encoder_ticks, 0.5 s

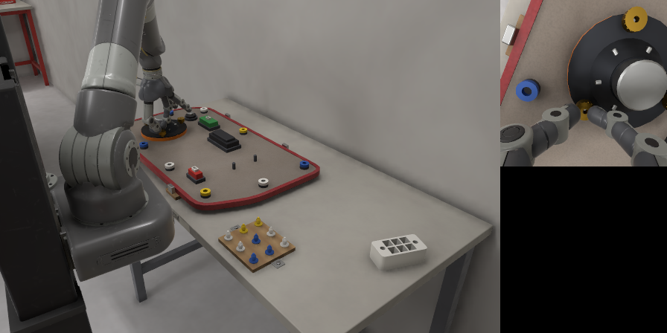R joints -52 38 14 91 -26 55 25, 349 553 943, 4 8 -100, 86 51 8, 7, tips 0 -16 176, 30 124 157, 0 14 178, -30 125 157. Torso joints 763. Base. Camera -53 -757 1516, 43 76 -48, 86 -50 -2
1454,2484,2206,3082,1753,2671,2333,7,0,-16,176,30,124,157,0,14,178,-30,125,157,763,0,0,2048

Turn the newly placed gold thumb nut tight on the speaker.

1346,2484,2052,3076,1886,2667,2909,11,0,-16,176,30,124,157,0,16,179,-30,125,157,762,0,0,2048
